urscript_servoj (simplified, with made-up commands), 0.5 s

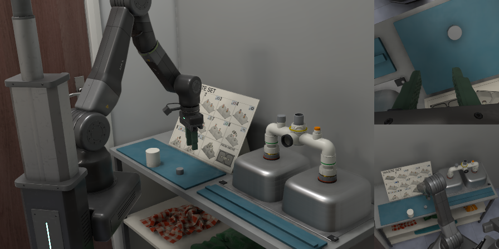R joints 26 40 102 -1 38 29, 410 -247 135, 0 -1 -100, 81 58 -1, 42. Torso joints 470. Base. Camera -1185 -648 781, 91 24 -33, 24 -97 -5
servoj([0.4566, 0.6969, 1.7784, -0.0140, 0.6641, 0.5048])
rq_move(159)
set_torso([0.470])
set_base([0.000, 0.000, 0.0000])

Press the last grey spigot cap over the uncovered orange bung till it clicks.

servoj([0.3269, 0.8487, 1.8498, -0.0096, 0.4403, 0.6320])
